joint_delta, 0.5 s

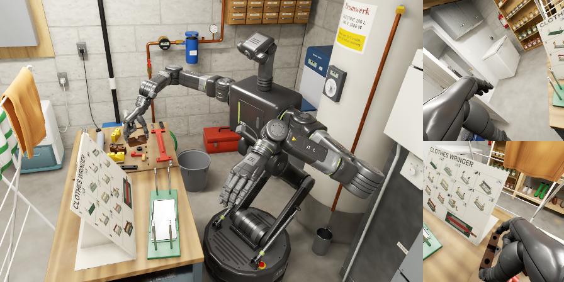R joints 93 77 -81 116 76 -55 63, 499 -277 166, 8 44 -90, 98 -18 0, 48, tips 15 4 125, 15 90 126, 7 45 63, -10 43 56, -22 42 51. L joints 93 72 -62 125 54 -84 59, 496 331 272, 34 7 -94, -92 -18 -34, 96, tips 15 12 123, 21 -106 124, 4 -106 125, -13 -107 122, -28 -104 102. Torso joints 242. Base. Camera 982 790 881, -55 -64 -54, -77 63 3

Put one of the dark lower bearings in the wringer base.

R532305509533380378742485t501513500i501487500m500500500r500500500l500500500 L499500500501499501501500 T501 B500500500
